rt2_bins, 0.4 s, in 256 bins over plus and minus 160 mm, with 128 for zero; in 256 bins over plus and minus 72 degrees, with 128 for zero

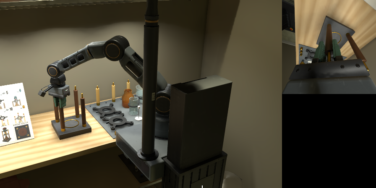R 462 366 194, 0 0 -100, 84 54 0, 21. Base. Camera -929 735 880, 78 -47 -41, -52 -86 2

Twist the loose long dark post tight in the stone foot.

0 128 128 128 128 128 37 214 128 128 128
